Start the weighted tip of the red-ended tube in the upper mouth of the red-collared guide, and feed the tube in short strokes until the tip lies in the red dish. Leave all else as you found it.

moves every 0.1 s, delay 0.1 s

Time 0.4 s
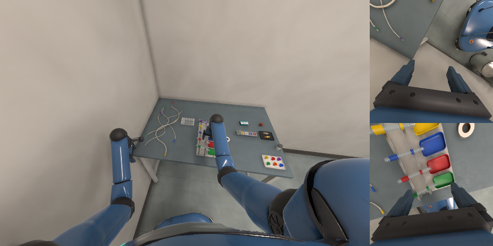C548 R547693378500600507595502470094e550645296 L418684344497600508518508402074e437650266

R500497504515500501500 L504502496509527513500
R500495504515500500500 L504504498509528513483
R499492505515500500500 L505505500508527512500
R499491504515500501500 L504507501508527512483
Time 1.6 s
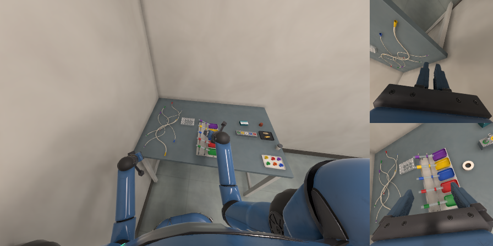C548 R547676380498573569595523479094e551656265 L423692347489578561408514465016e445657234

R501474493514500501500 L503506505508525511500
R501478494511500500500 L503505503507520510500
R500486496507500500500 L502503502504513506500
R500494498
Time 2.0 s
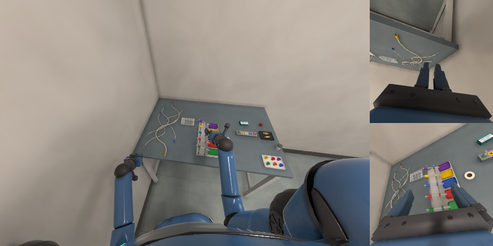C548 R547665377497559581595527483094e551657255 L424694348500570571400501499016e446657230

R500499500
hold
hold
B502501499
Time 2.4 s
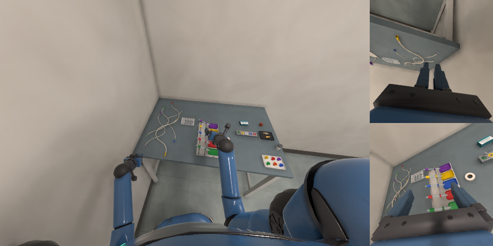C548 R547664377497558582595528484094e551657253 L424694348501570572400500501016e446657230

B505502496
B511504492
B516505488
L499501502500500500500 B522507484
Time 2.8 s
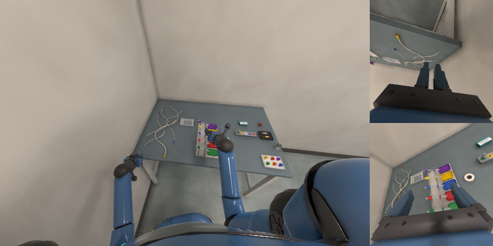C548 R547664377497557582595528484094e551657254 L424694349501570572400500501016e446657230

B526509481
L500501502 B530510478
B532510476
L500500500 B535511474
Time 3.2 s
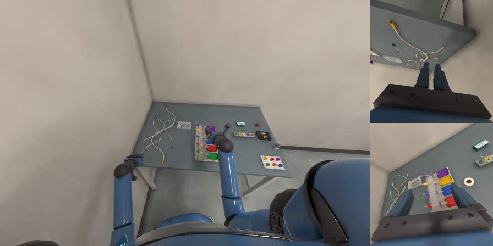C548 R547664377497558582595528484094e552657252 L424694349501570572400500501016e447657227

B537512473
B539513472
B539513471
B538512471
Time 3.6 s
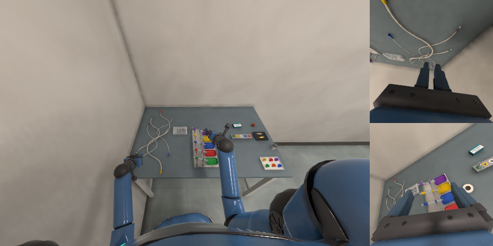C548 R547664377497558582595528484094e552657252 L424694349501570572400500501016e447657227

B537512473
B535511475
B532510476
B528509479
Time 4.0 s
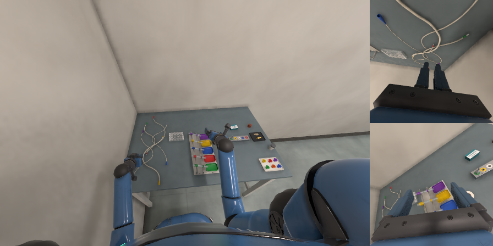C548 R547664377497558582595528484094e552657252 L424694348501570572400500501016e447657227

B524509482
B519507486
B515505489
B509503493
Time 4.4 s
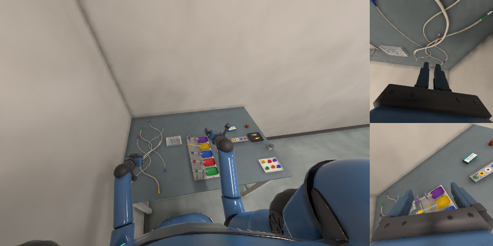C548 R547665377497558582595528484094e552657252 L424695348501570572400500501016e447657228

hold
hold
hold
hold
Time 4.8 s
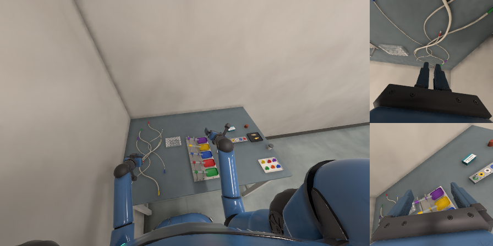C548 R547665377497558582595528484094e551657253 L424694348501570572400500501016e446657229

hold
hold
hold
hold
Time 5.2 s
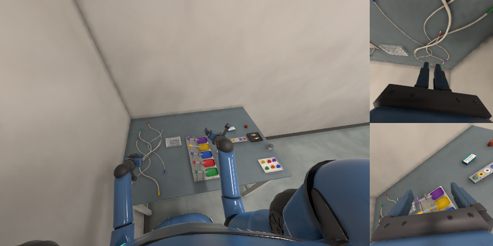C548 R547664377497558582595528484094e551657253 L424694348501570572400500501016e446657229

hold
hold
R500504500e500504500 L500504500e500504500
R500512500e500512500 L500512500e500512500
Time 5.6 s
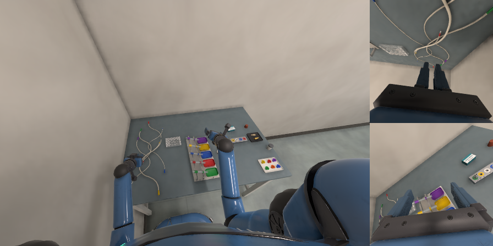C548 R547664377497557582595528484094e551657254 L424694349501569572400500501016e446657230

R500520500e500519500 L500519500e500519500
R500524500e500521499 L500524500e500521500
R500524500e500521499 L500525500e500520500
R500522500e500520499 L500522500e500520500
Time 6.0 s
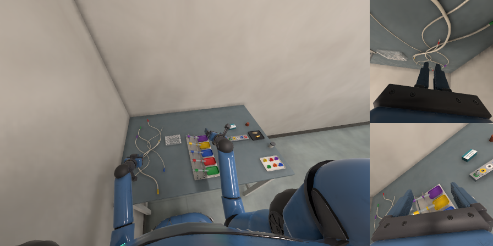C548 R547666377497558582595528484094e551656253 L424696348501570572400500501016e446656229

R500520500e500520500 L500519500e500520500
R500514500e500520502 L500514500e500520500
Re500513502 Le500513500
hold
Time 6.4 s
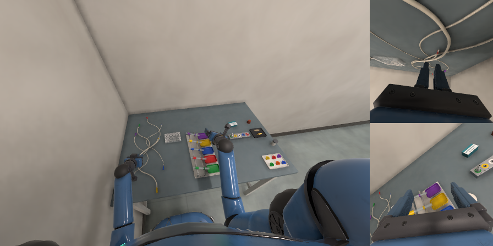C548 R547665377497558582595528484094e551656253 L424695349501570572400500501016e446656230

hold
R500501499
hold
L499502500
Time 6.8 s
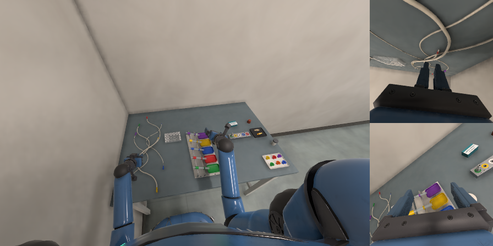C548 R547664377497558582595528484094e551657254 L424694349501570572400500501016e446657230

L496513503500497500500
L493523506500495500500
L495523506500496500500
L497518504
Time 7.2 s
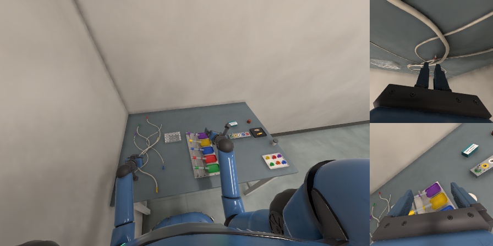C548 R547664377497558582595528484094e551657253 L422701350498570572400500497016e446657231

L499512502500499500500
L500508501
hold
hold
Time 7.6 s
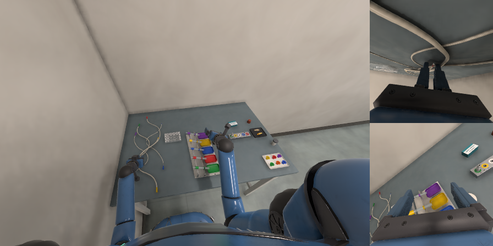C548 R547664377497558582595528484094e551657254 L422705351497569572400500495016e445657233

L500502500500500500500
hold
hold
hold
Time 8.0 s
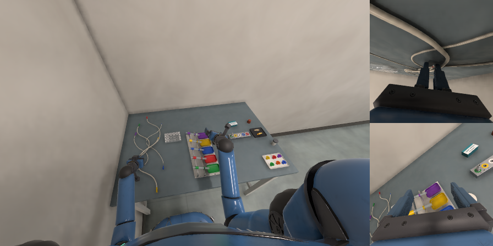C548 R547665377497558582595528484094e551657253 L422706351497569572400500495016e445657232

hold
hold
L500502500500500500484
hold
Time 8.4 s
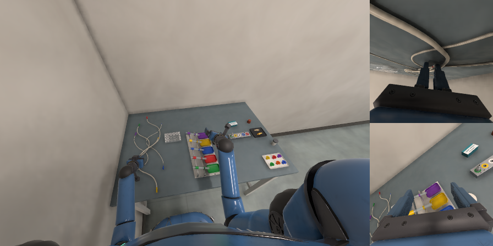C548 R547664377497558582595528484094e551657254 L422706351496569572400500495016e445657232

hold
hold
hold
hold
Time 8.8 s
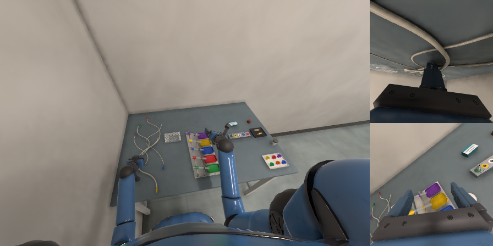C548 R547664377497558582595528484094e551657254 L422706351496569572400500495003e445657232

hold
L503498498499498500500
L507493495499493500500
L511492492500489500500
L515496490500486500500
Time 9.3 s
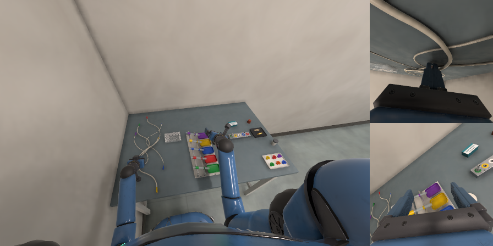C548 R547665377497558582595528484094e551657253 L424704350493570571400500490003e446657230

L516499491500483500500
L516500493500482500500
L516501495500482500500
L515501496500482500500
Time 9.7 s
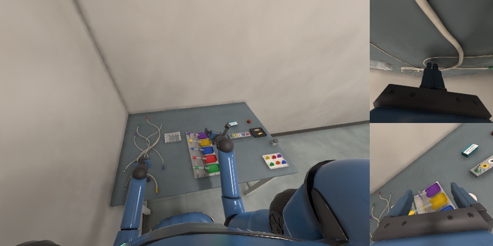C548 R547664377497558582595528484094e551657254 L430704346476570568406500466003e445657227

L513500498501481500500
L513499499501481499500
L513500499500482499500
L512500499499482500500
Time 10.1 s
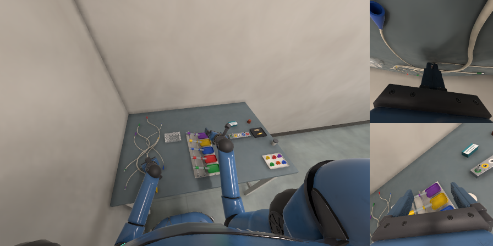C548 R547664377497558582595528484094e551657253 L437704345458569559419500441003e445657232

L512500501499481500500
L511500503500481500500
L510501504500482500500
L510501504500482499500
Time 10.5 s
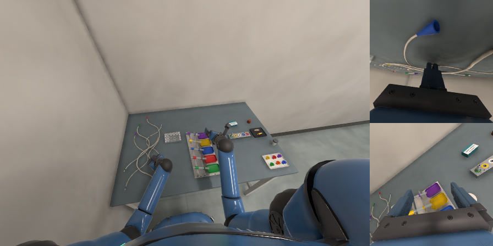C548 R547664377497558582595528484094e551657253 L442704345443569544439500421003e449656244

L509501505500482499500
L507501506499482500500
L507501507499482500500
L507501507500482500500
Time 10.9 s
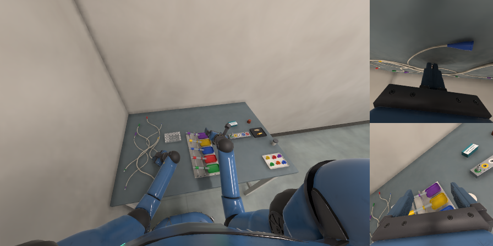C548 R547664377497558582595528484094e551657253 L446704348433569527463500407003e455653259

L506501507500482499500
L505501507500482499500
L505502507500482500500
L505502507500482500500
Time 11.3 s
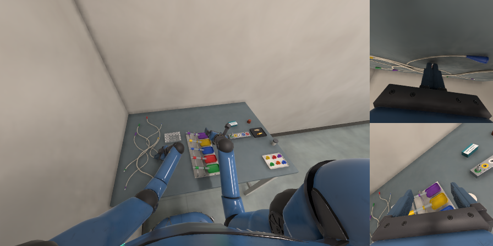C548 R547665377497558582595528484094e551657253 L448705351428569507491500400003e461645275

L504500505500487499500
L502499501500494499500
L500500499
hold
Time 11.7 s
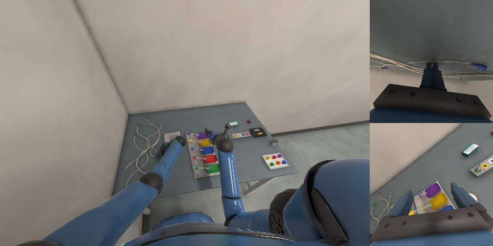C548 R547665377497558582595528484094e551657253 L450705353428569493510500400003e465637286

L500500500500500500518
L500500500
hold
hold
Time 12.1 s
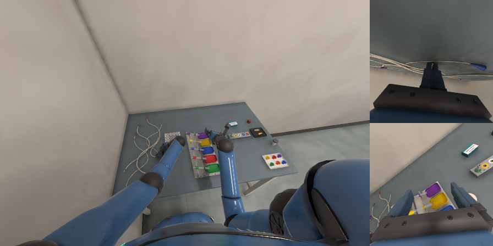C548 R547664377497558582595528484094e551657254 L450706353428569493510500401007e465637287

hold
L500496500500501496500
L499490500499502490500
L498488500498503482500
